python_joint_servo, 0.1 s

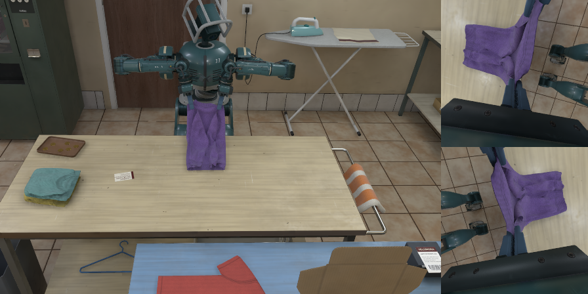R joints 111 38 -88 119 101 -81 -9, 392 -67 1041, 21 21 -96, 98 1 21, 3. L joints 107 38 -85 119 100 -84 -9, 393 69 1039, 21 -20 -96, -98 0 -21, 3. Torso joints 340. Base. Camera 2100 -20 2050, -80 5 -59, 4 100 3
right.servo_j([1.933, 0.661, -1.537, 2.073, 1.766, -1.414, -0.160])
right.gripper.move(0.003)
left.servo_j([1.873, 0.663, -1.476, 2.074, 1.737, -1.464, -0.151])
left.gripper.move(0.003)
torso.move(0.340)
base.move(0.000, 0.000, 0.000)

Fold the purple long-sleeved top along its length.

right.servo_j([1.942, 0.674, -1.524, 2.131, 1.778, -1.418, -0.114])
right.gripper.move(0.000)
left.servo_j([1.882, 0.670, -1.463, 2.129, 1.750, -1.468, -0.101])
left.gripper.move(0.000)
base.move(0.015, 0.000, 0.001)
